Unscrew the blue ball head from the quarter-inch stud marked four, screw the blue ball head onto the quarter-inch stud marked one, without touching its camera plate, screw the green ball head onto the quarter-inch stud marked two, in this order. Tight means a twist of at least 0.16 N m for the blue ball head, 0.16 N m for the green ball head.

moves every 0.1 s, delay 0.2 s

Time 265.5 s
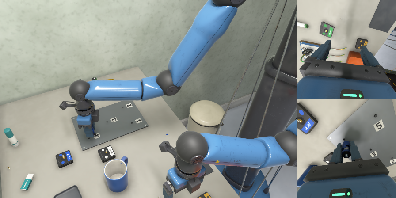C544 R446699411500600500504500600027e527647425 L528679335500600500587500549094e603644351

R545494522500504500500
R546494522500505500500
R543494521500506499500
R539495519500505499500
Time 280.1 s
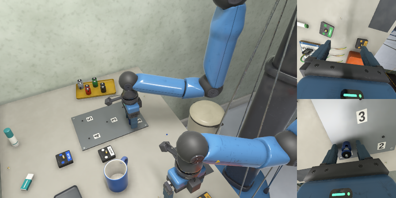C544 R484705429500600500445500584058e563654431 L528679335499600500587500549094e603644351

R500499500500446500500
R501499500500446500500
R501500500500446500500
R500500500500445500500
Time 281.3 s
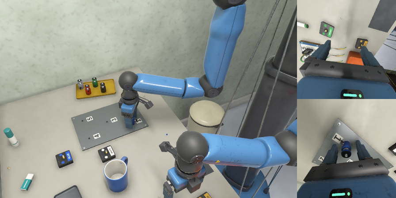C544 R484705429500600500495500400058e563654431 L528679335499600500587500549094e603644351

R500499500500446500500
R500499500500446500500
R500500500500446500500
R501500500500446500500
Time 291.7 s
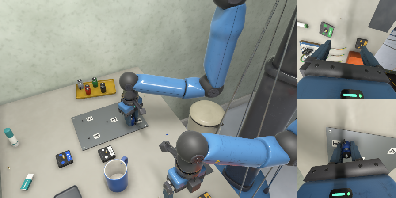C544 R484706429500600500419500442028e563654431 L528679335499600500587500549094e603644351

R500500500500503500500
hold
hold
R500500500500501500504
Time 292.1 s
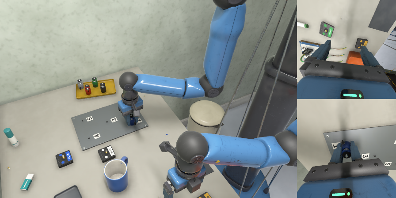C544 R484706429500600500414500450027e563654431 L528679335499600500587500549094e603644351

hold
hold
R500500500500501500531
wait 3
R500499500500500500500
hold
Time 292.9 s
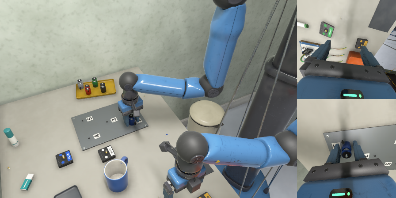C544 R484706429500600500413500450055e563654431 L528679335499600500587500549094e603644351

R500494500
R500485500
R499474500500500502500
R498463501500499505500
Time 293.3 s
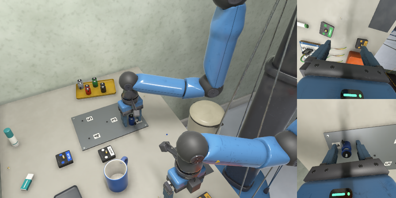C544 R484704429500600500413500450058e563654431 L528679335500600500587500549094e603644351

R492459507500499512500
R481462518501501522500
R472472530502504526500
R465485540504506523500
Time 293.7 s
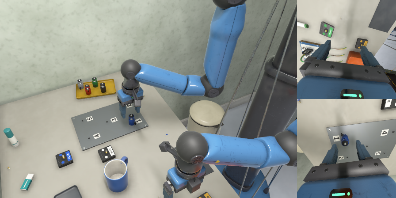C544 R481688432485599500415487450058e567654431 L528679335500600500587500549094e603644351

R461494546505506517500
R461498547505505509500
R463499547504505504500
R464499547504504502500
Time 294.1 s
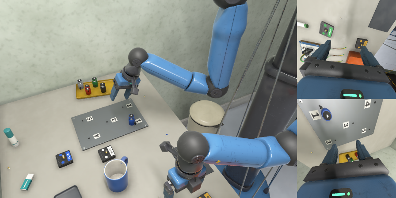C544 R466682449457590508418465455058e563654431 L528679335499600500587500549094e603644351

R465499547504503501500
R466499547504502500500
R466501547502501495500
R468503546499501488500
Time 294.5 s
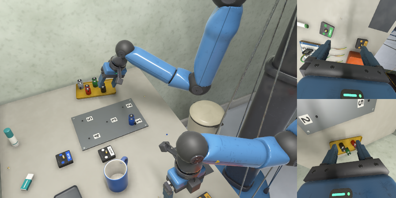C544 R450681470456589514417466457058e546652437 L528679335499600500587500549094e603644351

R472505541496500483500
R478507532494499481500
R483507526493499481500
R490510518493499483500
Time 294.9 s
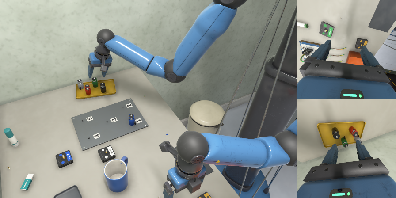C544 R437683489474596511411481458058e520641451 L528679335499600500587500549094e603644351

R496514510493499485500
R500514503496499490500
R501509500
R501505499
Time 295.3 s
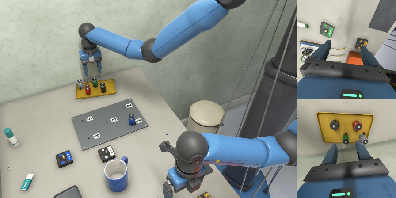C544 R433689496499600500410499457058e504627460 L528679335499600500587500549094e603644351

R500501500
hold
hold
R500506500499500500486
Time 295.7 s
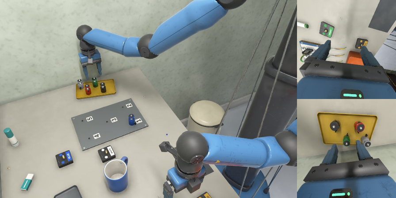C544 R433691495500600500410500457058e504627460 L528679335499600500587500549094e603644351

R500514500
R501521501
R501525501
R500523500
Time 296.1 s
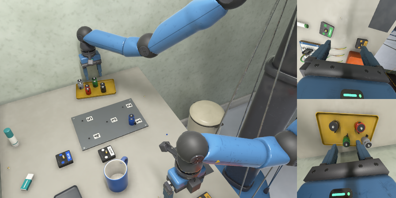C544 R433695495500600499410500457047e503626460 L528679335499600500587500549094e603644351

R500517500
R500510500
R500505500
hold
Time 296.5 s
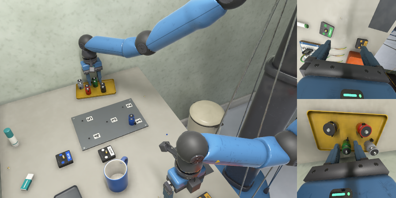C544 R433704496501600499410500457044e501624461 L528679335499600500587500549094e603644351

R500500500
R500500500500500500460
R500500500500500500460
R501499500500500500460
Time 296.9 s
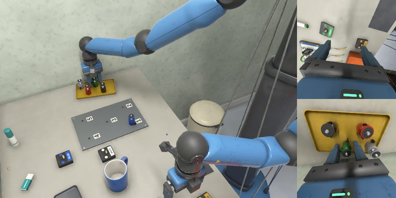C544 R433705496500600499410500457044e501623462 L528679335499600500587500549094e603644351

R501499500500500500465
hold
hold
hold
hold
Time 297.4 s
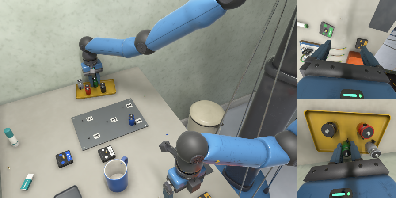C544 R433705496500600499410500457027e501624462 L528679335500600500587500549094e603644351

R500489500
R500477500
R501465499
R503457497501499501500
R509461491502493503500
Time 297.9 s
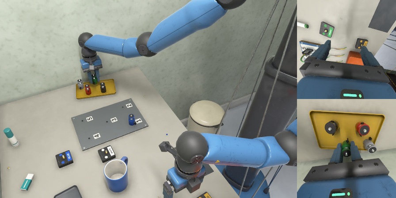C544 R433696496500600500410500457027e504627460 L528679335500600500587500549094e603644351

R514471485504485506500
R513484484508476511500
R510494486511468514500
R509499488514465513500
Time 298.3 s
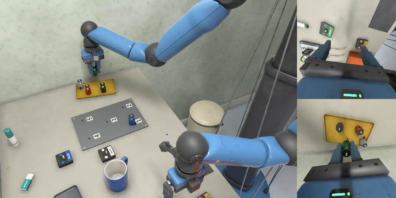C544 R437683490488599506422495438027e515638453 L528679335500600500587500549094e602644351

R509500488516464512500
R510500488517464509500
R511499487517465506500
R512500486517464502500
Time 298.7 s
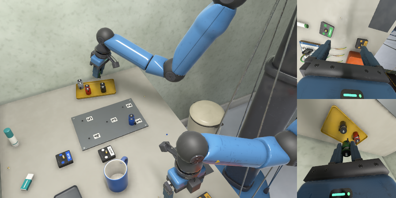C544 R442682484463592516473506404027e533648444 L528679335500600500587500549094e603644351

R513500485518464498500
R513501485517464495500
R513501485516464493500
R514501485516463493500
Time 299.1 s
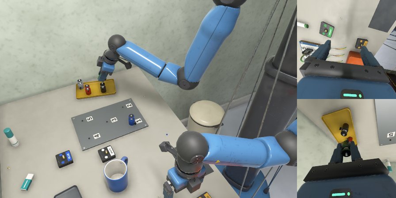C544 R447682478457589518521529407027e543651439 L528679335500600500587500549094e603644351

R514501485516463493500
R515502485516464493500
R515502485516464493500
R514501485516463493500
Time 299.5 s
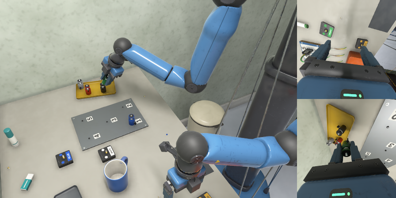C544 R453683472457589516569543442027e550653436 L528679335500600500587500549094e603644351

R514501486515463493500
R514503485514463492500
R514503485513463490500
R516504485511463487500
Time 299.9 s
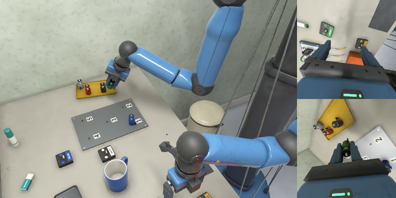C544 R459684465459590513591541499027e556653433 L528679335500600500587500549094e603644351

R516505486509464485500
R515507486506464484500
R515508487504464482500
R513509489502466483500
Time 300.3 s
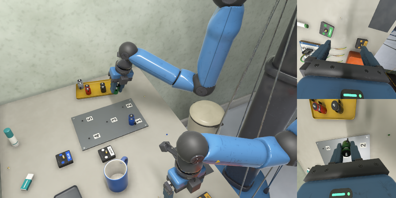C544 R466686458474596507582518554027e555653433 L528679335499600500587500549094e603644351

R511510491500470484500
R508511495498476487500
R504510498498483491500
R502507499499492496500
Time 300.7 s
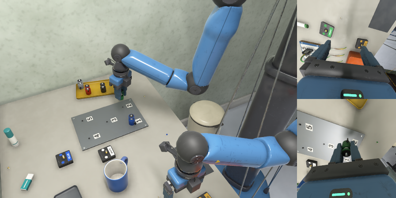C544 R471691454496600501551501586027e548653435 L528679335499600500587500549094e603644351

R501505500500498499500
R500503500
R500501500
hold
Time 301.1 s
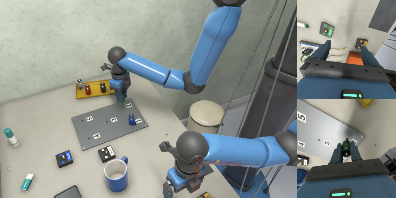C544 R472694454500600500544500590027e547652435 L528679335499600500587500549094e603644351

hold
R500505500
R501511500
R501514500
R500515500
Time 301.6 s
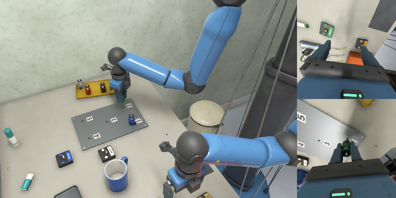C544 R472696454500600500545500589027e548652435 L528679335500600500587500549094e603644351

R500513500
R500509500
R500506500
R500504500
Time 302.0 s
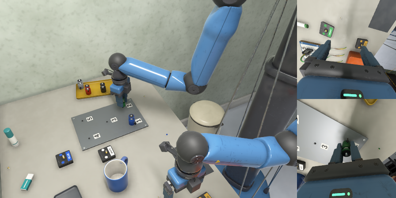C544 R472702454500600500545500589027e549653435 L528679335499600500587500549094e603644351

R500503500
R500503500500504500500
R500502500500523500500
R500502500500544500500
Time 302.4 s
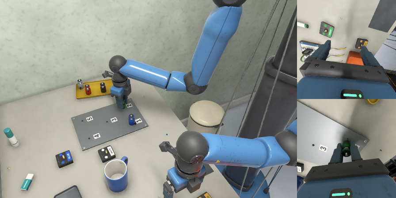C544 R472704454500600500547500588027e549653435 L528679335499600500587500549094e603644351

R500502500500553500500
R500502500500555500500
R500502500500555500500
R500502500500555500500
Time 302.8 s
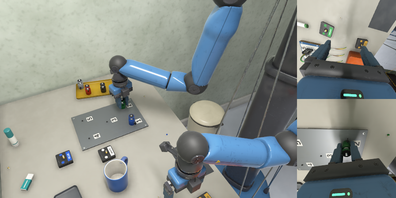C544 R472704454500600500590500543027e549653435 L528679335499600500587500549094e603644351

R500502500500555500500
R500502500500555500500
R500502500500555500500
R500502500500555500500
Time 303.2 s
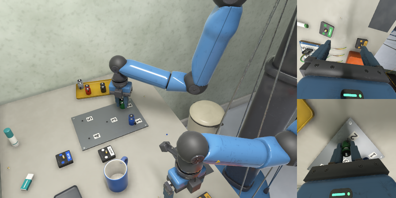C544 R472704454500600500593500462027e549653435 L528679335499600500587500549094e603644351

R500502500500555500500
R500502500500555500500
R500502500500555500500
R500502500500555500500
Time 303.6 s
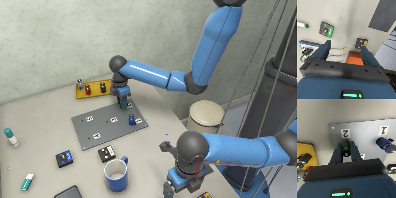C544 R472704454500600500534500406027e549653435 L528679335499600500587500549094e603644351

R500502500500555500500
R500502500500555500500
R500501500500555500500
R500501500500556500500
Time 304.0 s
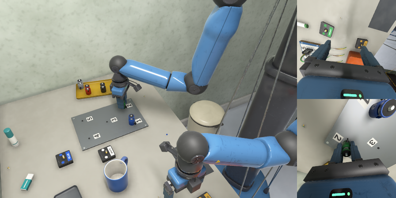C544 R472704454500600500453500412027e549653435 L528679335499600500587500549094e603644351

R500501500500556500500
R500500500500555500500
R500500500499555500500
R500499500499555500500
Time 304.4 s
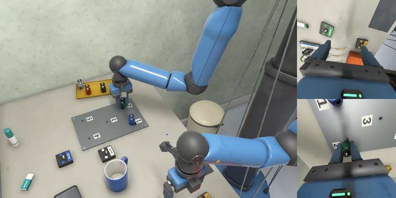C544 R472704454500600500403500476027e549653435 L528679335499600500587500549094e603644351

R500499500500554500500
R500498500500554500500
R500498500499554500500
R500498500500555500500
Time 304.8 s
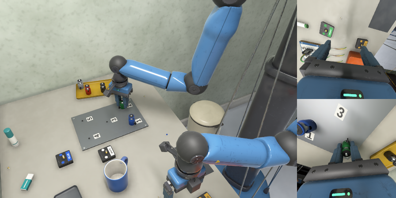C544 R472704454500600500417500557027e549653434 L528679335500600500587500549094e603644351

R500497500500555500500
R500497500499551500500
R500497500500531500500
R500497500500510500500
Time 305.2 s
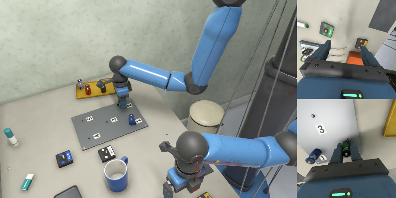C544 R472704454500600500495500600027e549653434 L528679335500600500587500549094e603644351

hold
hold
R500497500500500500531
hold
hold
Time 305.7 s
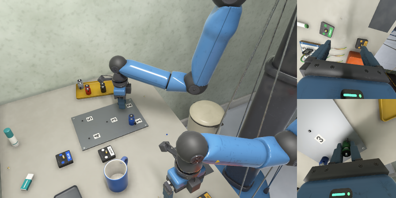C544 R472704454500600500504500600027e549653434 L528679335500600500587500549094e603644351

hold
hold
hold
R500500500500488500500
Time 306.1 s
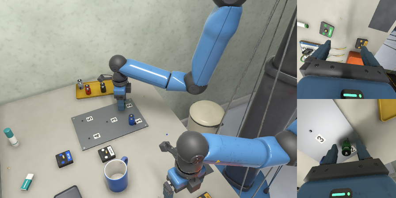C544 R472703454500600500504500600058e549653435 L528679335499600500587500549094e603644351

R500500500500465500500
R501501500500450500500
R501501500500447500500
R500500500500446500500
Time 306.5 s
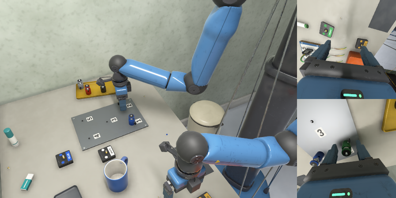C544 R472703454500600500460500592058e549653435 L528679335500600500587500549094e603644351

R500500500500446500500
R500500500500445500500
R500500500500445500500
R500500500500446500500
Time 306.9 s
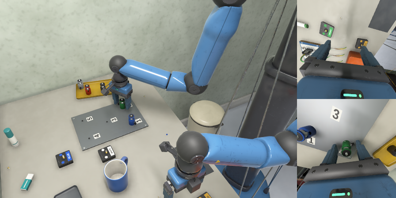C544 R472704454500600500405500532058e549653434 L528679335500600500587500549094e603644351

R500501500500446500500
R500501500500446500500
R500500500500446499500
R500500500500445499500
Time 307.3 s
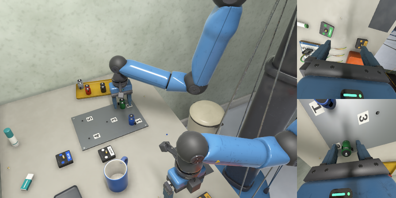C544 R472704454499600500413500451058e549653434 L528679335499600500587500549094e603644351

R500500500500445500500
R500500500500446500500
R501500500500446500500
R501500500500446500500
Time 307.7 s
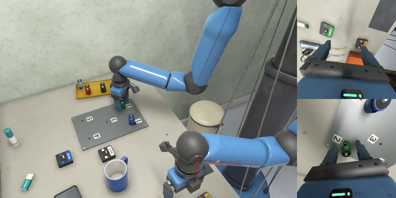C544 R472704454500600500478500402058e549653435 L528679335500600500587500549094e603644351

R500500500500446500500
R500500500500445500500
R500500500500445500500
R500500501500446500500
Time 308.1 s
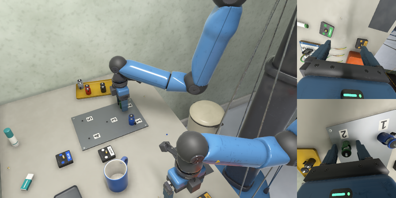C544 R472704454500600500558500419058e549653435 L528679335499600500587500549094e603644351

R500500501500446500500
R500501500500446500500
R500501500500445500500
R500500500500445500500
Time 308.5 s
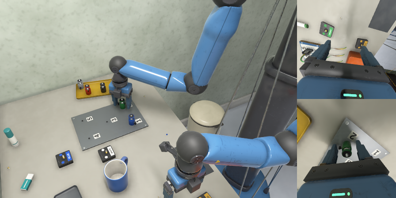C544 R472705454500600500599500489058e549653435 L528679335499600500587500549094e603644351

R500500500500446500500
R500500500500446500500
R500500500500446500500
R500500500500458500500
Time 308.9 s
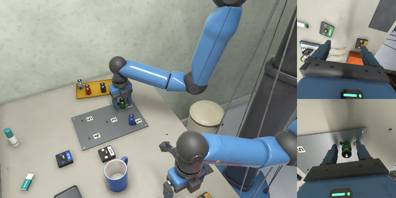C544 R472705454500600500575500566058e549653435 L528679335499600500587500549094e603644351

R500500500500480500500
hold
hold
R501500500500501500460
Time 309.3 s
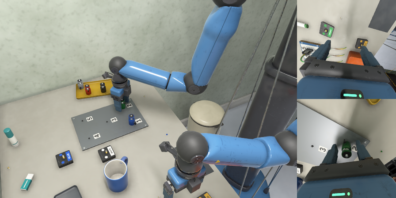C544 R472705454500600500544500590058e549653435 L528679335499600500587500549094e603644351

R501500500500500500460
R500500500500500500460
hold
hold
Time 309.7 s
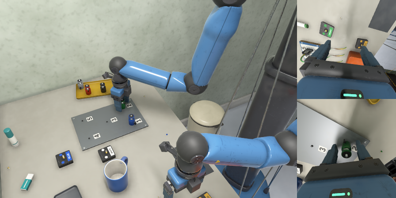C544 R472705454500600500544500590058e549653435 L528679335499600500587500549094e603644351

R500499500500500500460
R500499500500500500468
hold
hold
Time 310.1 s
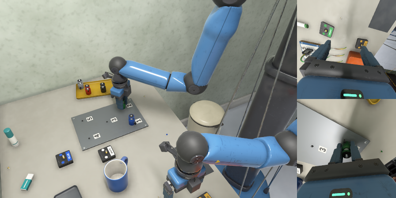C544 R472705454500600500545500590027e549653435 L528679335500600500587500549094e603644351

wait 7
R500498500500523500500
R500499500500547500500
R500499500500554500500
R500499500500554500500
R500499500500554500500
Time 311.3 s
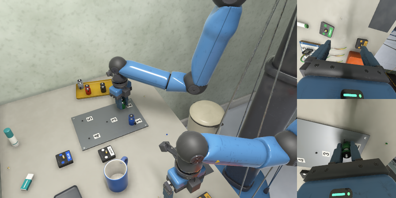C544 R472705454500600500580500561027e549653435 L528679335500600500587500549094e603644351

R500499500500554500500
R500499500500554500500
R500499500500555500500
R500499500500555500500
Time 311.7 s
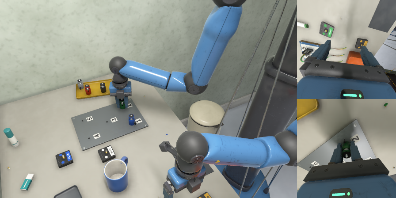C544 R472705454500600500598500482027e549653435 L528679335499600500587500549094e603644351

R499499500500554500500
R499499500500554500500
R499499500500555500500
R499499500500555500500
